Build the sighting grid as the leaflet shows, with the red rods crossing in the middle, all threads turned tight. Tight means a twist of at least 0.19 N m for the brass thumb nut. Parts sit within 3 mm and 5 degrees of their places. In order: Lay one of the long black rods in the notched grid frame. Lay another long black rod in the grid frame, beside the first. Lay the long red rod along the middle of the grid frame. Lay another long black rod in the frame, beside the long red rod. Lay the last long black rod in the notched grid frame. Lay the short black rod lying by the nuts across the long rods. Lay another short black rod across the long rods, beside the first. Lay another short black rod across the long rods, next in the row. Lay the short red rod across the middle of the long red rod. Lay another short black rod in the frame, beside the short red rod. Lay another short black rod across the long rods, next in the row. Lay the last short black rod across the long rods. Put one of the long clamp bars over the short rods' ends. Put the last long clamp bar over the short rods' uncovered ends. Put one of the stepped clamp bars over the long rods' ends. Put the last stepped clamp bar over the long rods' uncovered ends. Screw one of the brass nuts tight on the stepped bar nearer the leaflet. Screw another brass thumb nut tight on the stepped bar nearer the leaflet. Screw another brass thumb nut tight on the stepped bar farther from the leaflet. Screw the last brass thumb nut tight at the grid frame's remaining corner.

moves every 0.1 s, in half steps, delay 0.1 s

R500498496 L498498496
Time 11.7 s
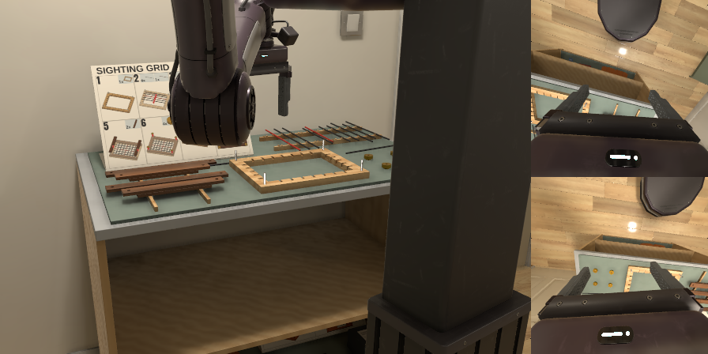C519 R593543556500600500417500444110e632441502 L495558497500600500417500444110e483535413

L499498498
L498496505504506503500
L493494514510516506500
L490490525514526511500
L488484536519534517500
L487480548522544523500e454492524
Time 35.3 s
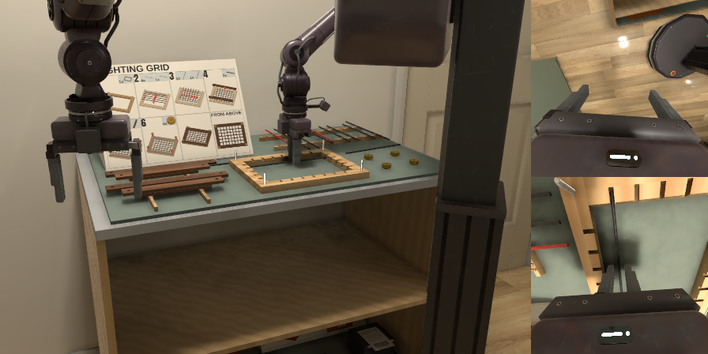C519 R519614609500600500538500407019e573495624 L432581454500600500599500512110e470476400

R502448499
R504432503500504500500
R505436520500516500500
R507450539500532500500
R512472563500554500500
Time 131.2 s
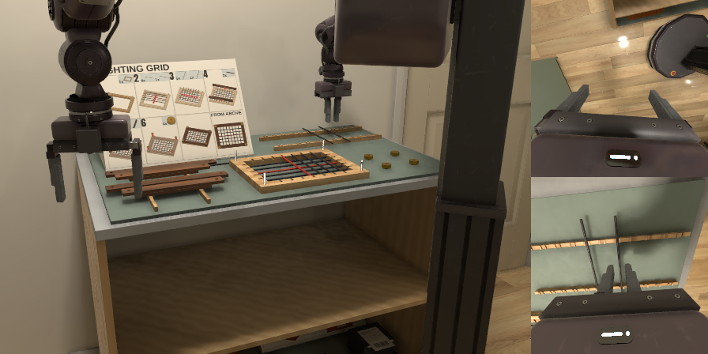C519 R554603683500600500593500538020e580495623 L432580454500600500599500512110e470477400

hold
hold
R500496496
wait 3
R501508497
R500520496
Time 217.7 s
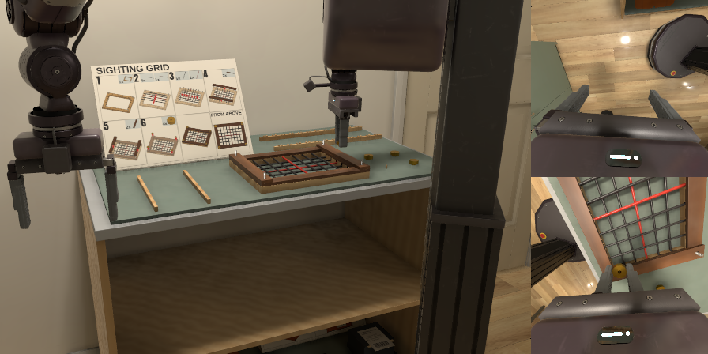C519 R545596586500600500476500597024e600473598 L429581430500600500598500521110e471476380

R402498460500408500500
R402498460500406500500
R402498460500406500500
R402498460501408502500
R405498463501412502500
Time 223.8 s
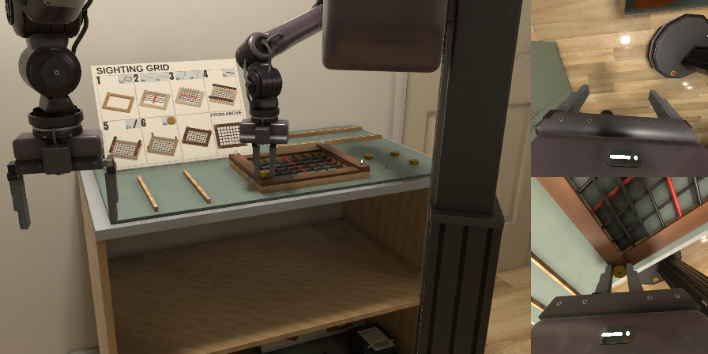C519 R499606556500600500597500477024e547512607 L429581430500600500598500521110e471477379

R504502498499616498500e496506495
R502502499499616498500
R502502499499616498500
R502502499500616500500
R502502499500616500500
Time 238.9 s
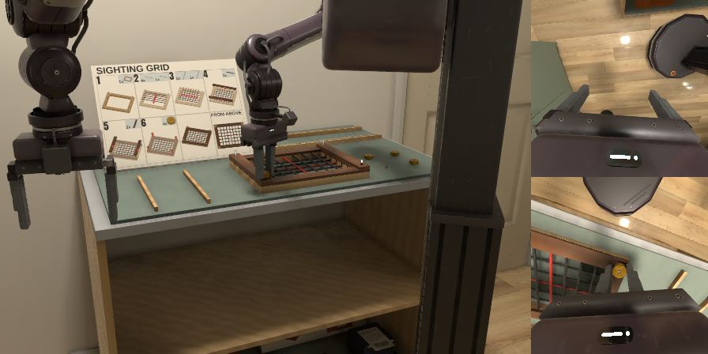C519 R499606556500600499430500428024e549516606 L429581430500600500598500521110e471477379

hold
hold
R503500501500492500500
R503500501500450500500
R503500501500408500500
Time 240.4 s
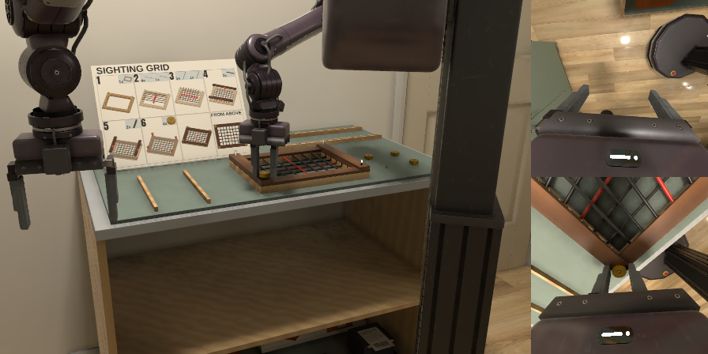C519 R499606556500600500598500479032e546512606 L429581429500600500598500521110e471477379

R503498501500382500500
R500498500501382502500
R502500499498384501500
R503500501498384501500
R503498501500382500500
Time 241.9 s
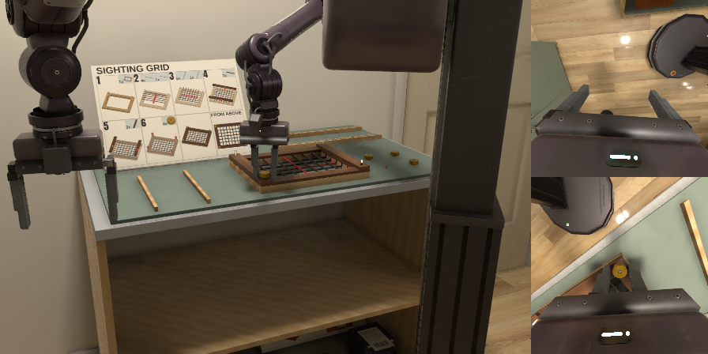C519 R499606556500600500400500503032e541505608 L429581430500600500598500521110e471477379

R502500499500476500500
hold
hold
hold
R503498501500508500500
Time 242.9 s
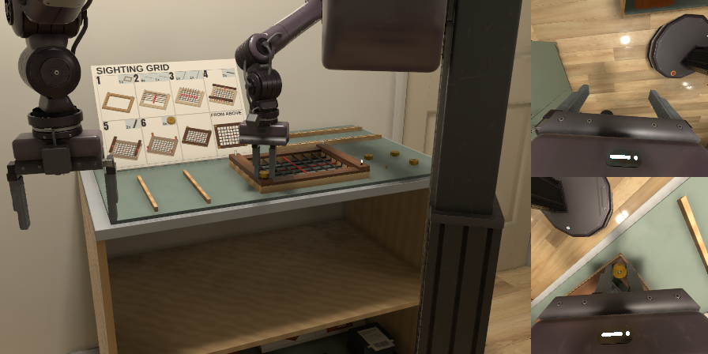C519 R499606556500600500405500530024e542506608 L429581429500600500598500521110e471477379

R503498501502618499500
R503498501502618499500e497504499
R503498501500618500500
R502498499500616500500
R502498499500618500500
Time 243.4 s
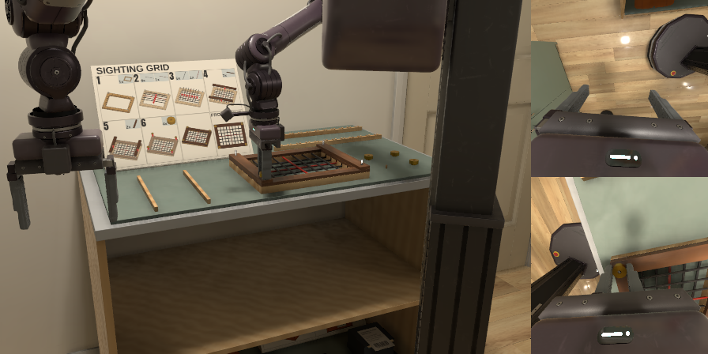C519 R499606556500600500484500599024e544508608 L429581429500600500598500521110e471477379

R502498499500618500500
R502498499502616499500
R502498499501618497500
R502498499499618498500e499506498
R502498499500618500500
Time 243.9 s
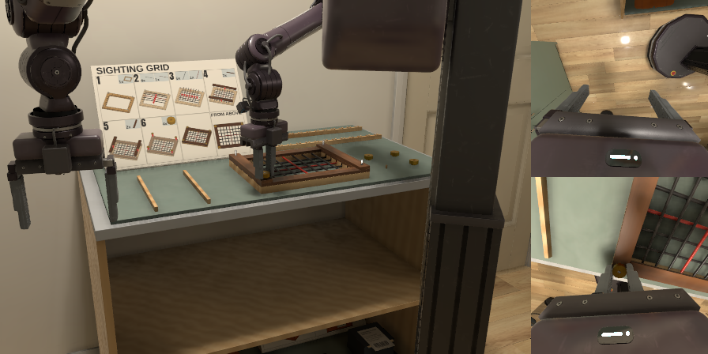C519 R499606556500600500581500558024e546511607 L429581430500600500598500521110e471477379

R502498499502616499500
R502498499502616499500
R502498499500618500500
R502498499500618500500e499504498
R502498499500618500500
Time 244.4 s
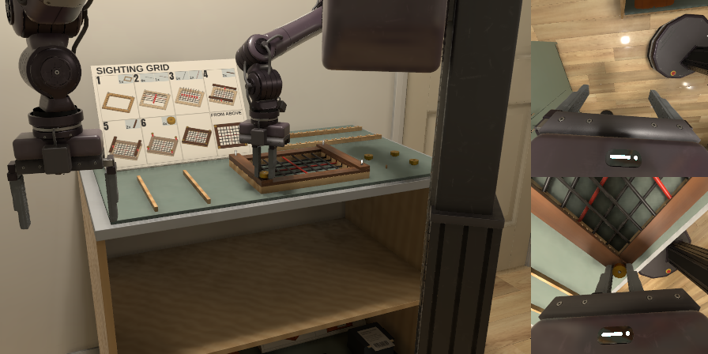C519 R499607556500600500588500453024e547513606 L429581430500600500598500521110e471477379

R502498499500616500500
R502498499500616500500
R502498499500618500500
R502498499499618498500
R502498499499618498500
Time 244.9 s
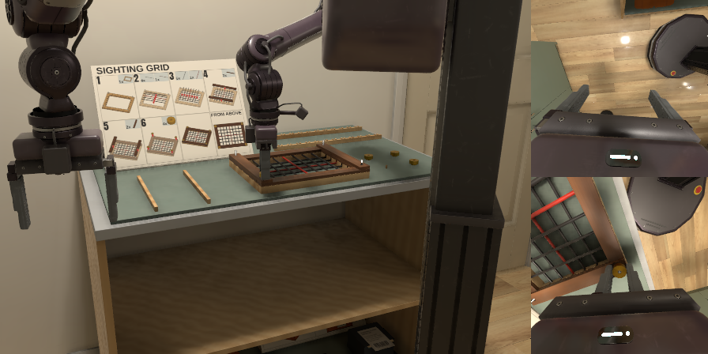C519 R499607556500600500498500400024e549515606 L429581430500600500598500521110e471477379

R502498499500610500500e498504496
R502498499500568500500
R502498499500524500500
hold
hold
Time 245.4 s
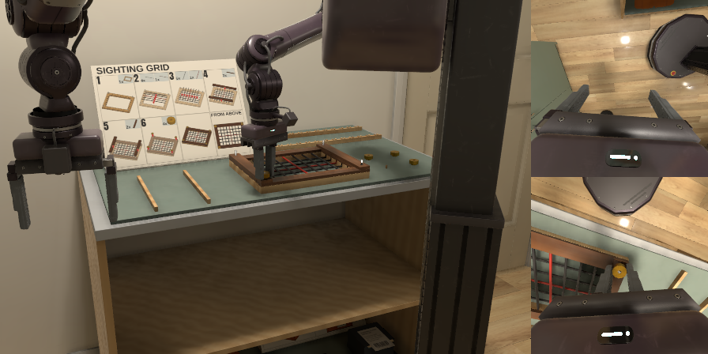C519 R499607556500600499430500428024e549516605 L429581430500600500598500521110e471477379

R502498499500500500510
R502498499500500500508
hold
hold
R503498501500492500500
R503498501500452500500
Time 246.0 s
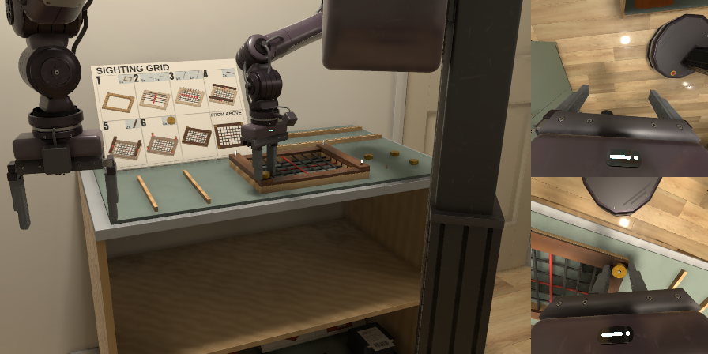C519 R499606556500600499430500429032e549516605 L429581429500600500598500521110e471477379

R503500501500412500500
R502500499500394500500
R502500499500390500500
R502498499500388500500
R503498501500388500500
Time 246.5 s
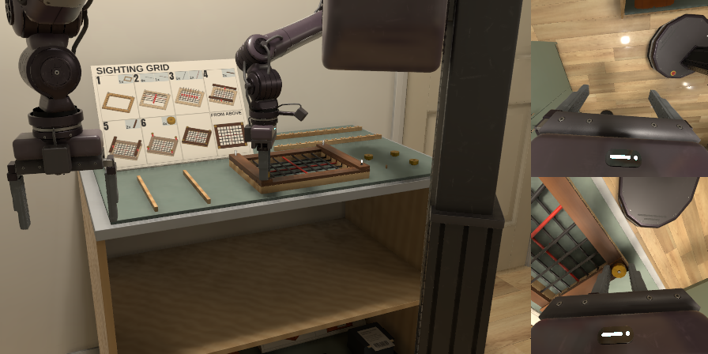C519 R499606556501600500499500400032e548515606 L429581430500600500598500521110e471477379

R503500501498390501500e491488504
R502500499498390501500
R500498500499390503500
R503498501501390502500
R503498501501388502500
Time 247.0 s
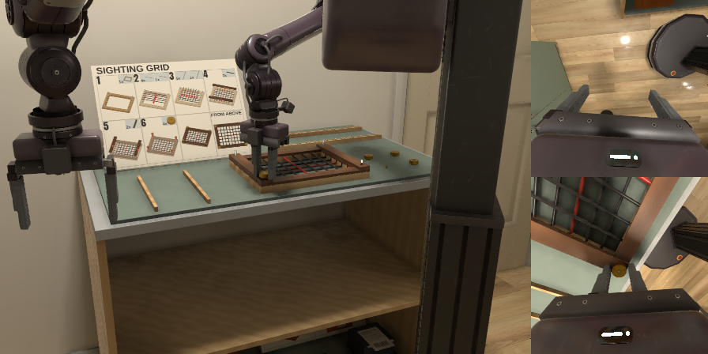C519 R499606556500600499586499449032e547512607 L429581430500600500598500521110e471477379

R502500499500388500500
R502500499500390500500
R500498500500390500500e487490501
R502498499498390501500
R503498501498390501500
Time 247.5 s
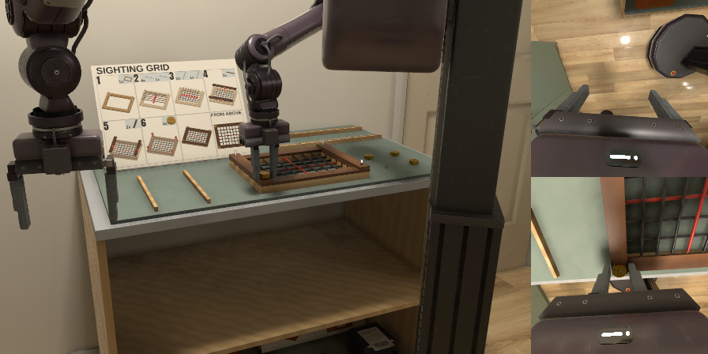C519 R499606556501600500587499549032e545511607 L429581430500600500598500521110e471477379

R504500500500388500500
R502500499500388500500
R500500500498390501500
R500498500498398501468
R503498501501436502500
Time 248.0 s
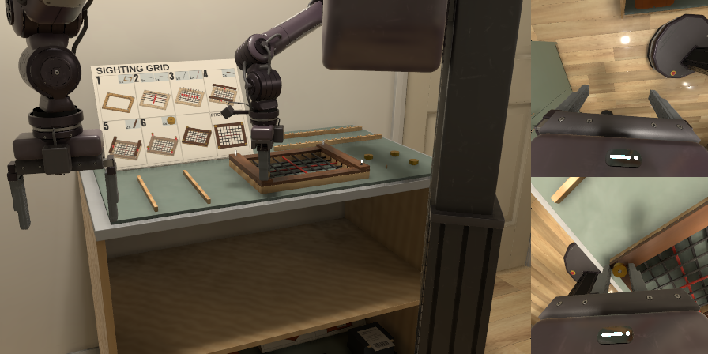C519 R499607556501600500501500600032e544509607 L429581429500600500598500521110e471477379

R504498500500476500500
hold
hold
R502500499
R502500499500508500500
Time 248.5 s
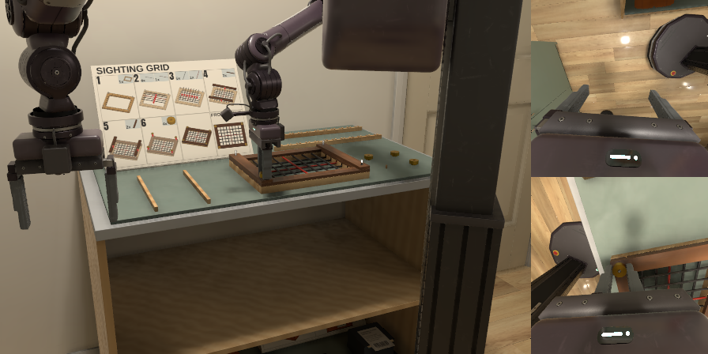C519 R499606556501600500472501596024e544508607 L429581430500600500598500521110e471477379

R502500499500550500500e496498500
R502500499500594500500
R502500499500612500500
R500500500502616499500
R500500500502618499500
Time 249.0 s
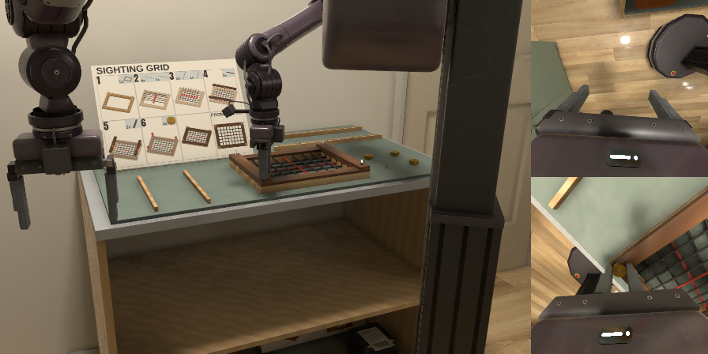C519 R499606556500600499530501596024e544509607 L429581430500600500598500521110e471477379

R500500500502618499500
R503500501502616499500
R503500501502616499500e499506498
R503500501502618499500
R503500501502618499500
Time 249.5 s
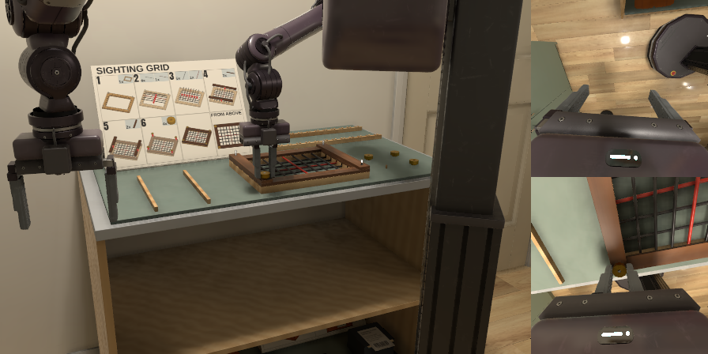C519 R499606556500600499599500517024e546511607 L429581429500600500598500521110e471477379

R503500501502616499500
R503500501500616500500
R503500501500616500500
R503500501499618498500e498506496
R503500501499618498500
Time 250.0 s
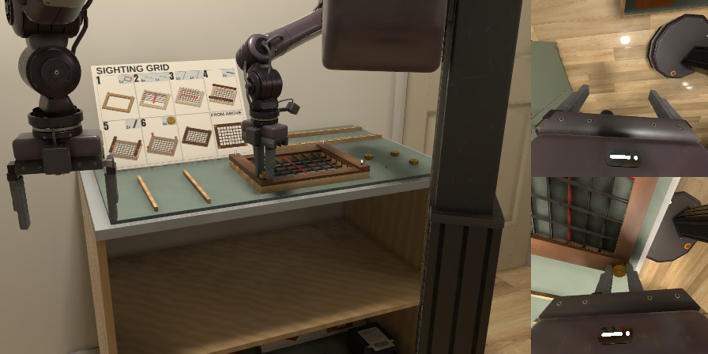C519 R499606556500600500560500420024e548514606 L429581429500600500598500521110e471477379

R502500499500618500500
R500500500502620499500
R502500499502612499500
R502500499500570500500
hold
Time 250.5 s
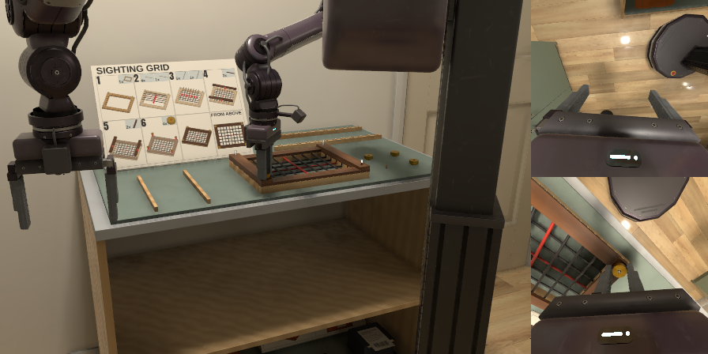C519 R499606556501600500457500410026e549516605 L429581429500600500598500521110e471477379

hold
hold
R502498499500502500512
hold
hold
hold
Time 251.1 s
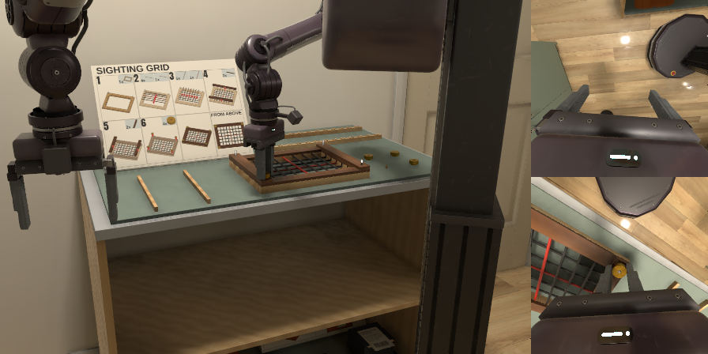C519 R499606556501600500447500415024e549516605 L429581430500600500598500521110e471477379

hold
hold
R501494502
R501482502
R510468506500494500500
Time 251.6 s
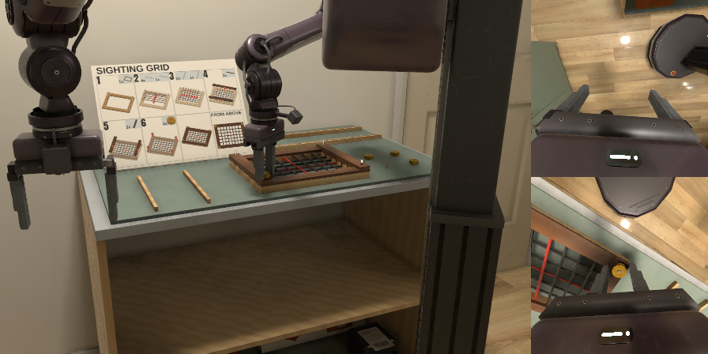C519 R499606556501600500447500415036e549516605 L429581429500600500598500521110e471477379

R520456515500484500500
R536462529500470500503
R554478545500454500500
R569492558498444501500
R576498564498436501500
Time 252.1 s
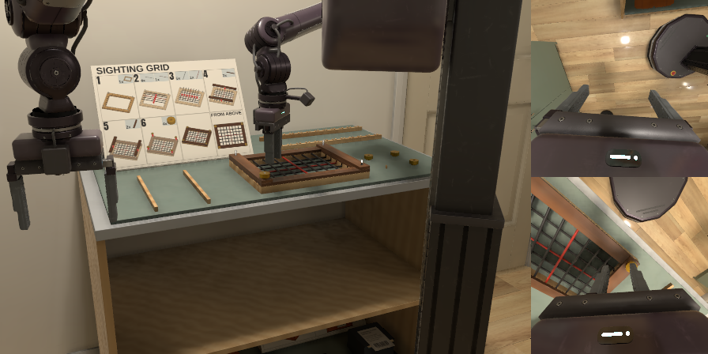C519 R506597562501600500467500405036e558507609 L429581429500600500598500521110e471477379

R578498567500432500500
R578498567500432500500
R578500567500432500500
R580500566498430501500
R580500566499430503500e548422475
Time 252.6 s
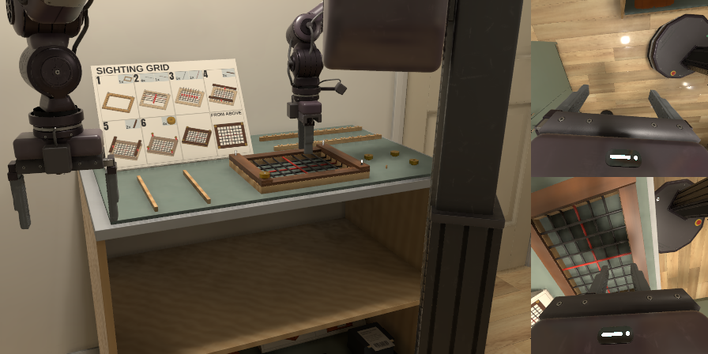C519 R527597580501600500528500404039e578482609 L429581430500600500598500521110e471477380

R578498567501432502500
R577498565500432500500
R580500566500430500500
R578500567500430500500
R578498567500432500500
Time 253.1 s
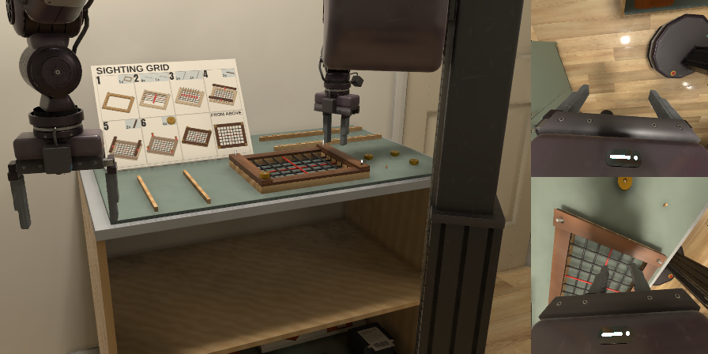C519 R548597599500600499581499441039e587464603 L429580430500600500598500521110e471477380

R577498565501432502500
R575500562501434502500
R568504554500442500500
R554510543500454500500
R535516528500470500500
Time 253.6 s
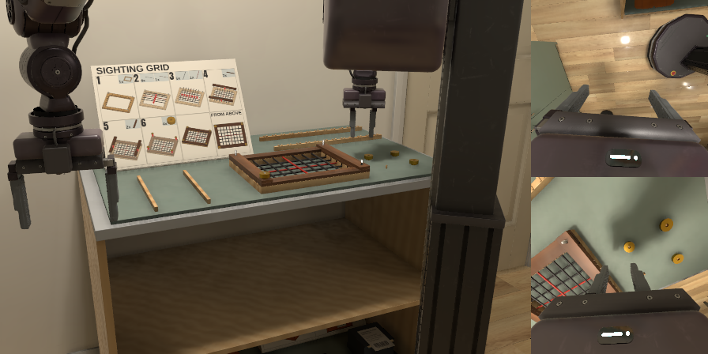C519 R568598616500600500600500498039e586456600 L429580430500600500598500521110e471477380

R519520511500484500500
R505518502
R502510499
hold
hold
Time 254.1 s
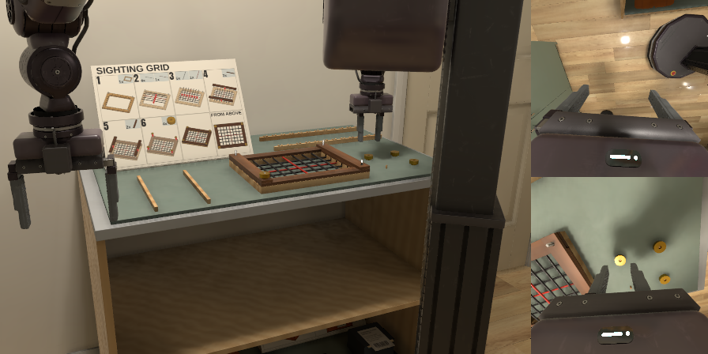C519 R573602621500600499599500513039e584460603 L429580430500600500598500521110e471477380

hold
hold
R502512499
R501526497502502499500
R503542496
R504550498501502502500
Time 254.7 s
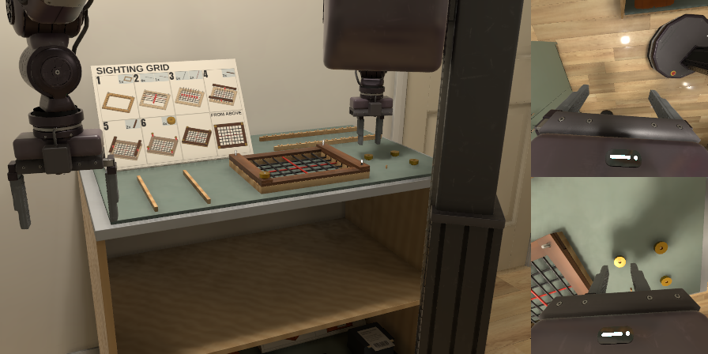C519 R573605620501600500599499512039e584462604 L429581430500600500598500521110e471477380

R503544496501502502500
R503528496
R501512497
hold
hold
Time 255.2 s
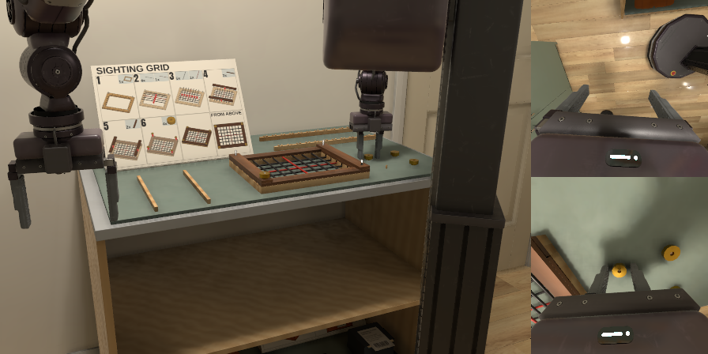C519 R573615620500600500599500511039e582471607 L429580430500600500598500521110e471477380

R502498499500500500461
hold
hold
hold
hold
hold
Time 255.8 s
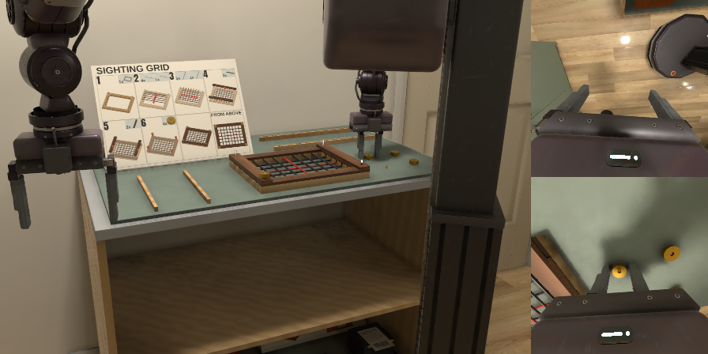C519 R573615620500600500599500511028e582471607 L429580430500600500598500521110e471477380

hold
hold
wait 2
R501486497
R501468497
R501444497e517452481
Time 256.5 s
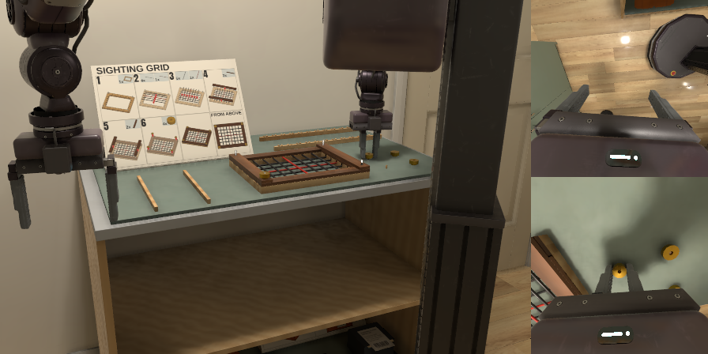C519 R573613620500600500599500511024e582470607 L429580430500600500598500521110e471477380

R498426496500498500500
R486428498500486500500
R468440497500470500500
R442464494500450500500
R420486494500432500500
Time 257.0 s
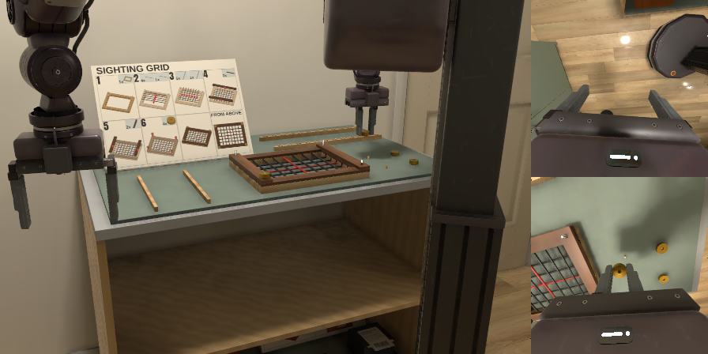C519 R568596620500600501596500527024e585456601 L429580430500600500598500521110e471477380

R404498494500418500500
R397500493500410500500
R396500491500408500500
R395498492500408500500
R395498492500408500500
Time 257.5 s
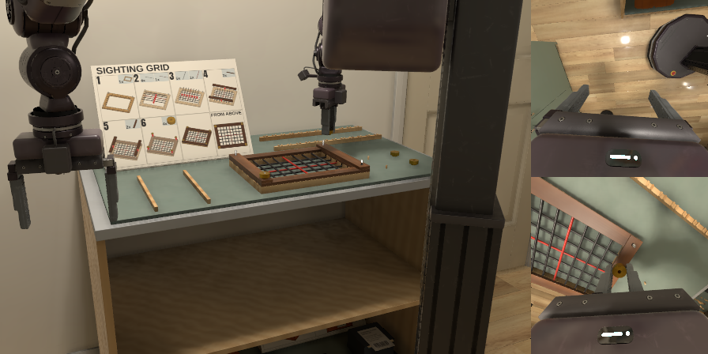C519 R541596618500600500547500588024e580461605 L429581430500600500598500521110e471477380

R395498492500408500500
R395498492500408500500
R395498492500408500500
R395498492501406502500
R395498492500408500500e451628499
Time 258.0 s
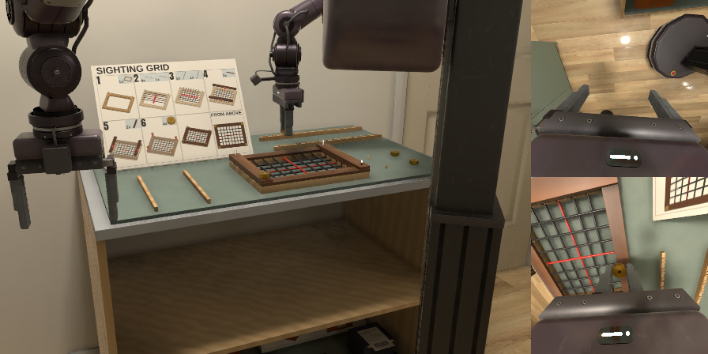C519 R511596617500600500462500593024e575484610 L429581430500600500598500521110e471477379

R399498492500412500500e430608493
R404496492500414500500e417572493
R423500492502428499500e422536495
R439500493503446501500e434514496
R465508496501466502500e458508495
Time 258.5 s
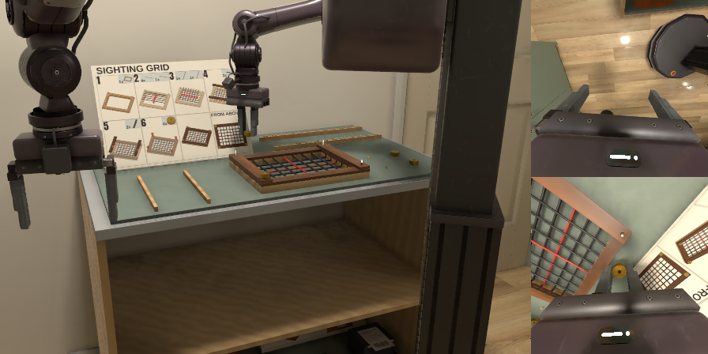C519 R486596615500600500409500541024e558507609 L429581430500600500598500521110e471477379

R487514500500484500500e474506497
R497512499500494500500e484502499
Re491498500
R502500499
hold
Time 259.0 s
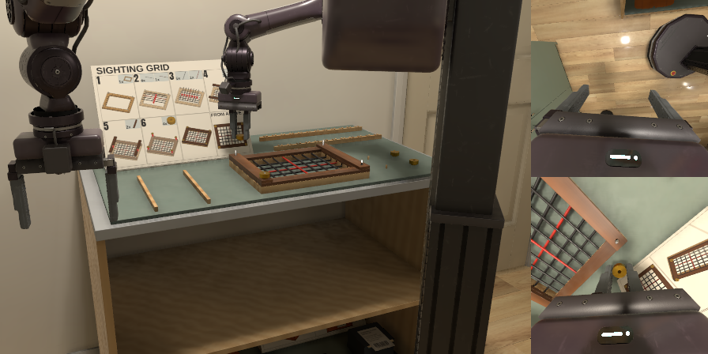C519 R482599615500600500405500530024e552507609 L429580430500600500598500521110e471477379

hold
hold
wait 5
R501498493500502500500
R498500486500506500500
R494502474500512500500e487498500
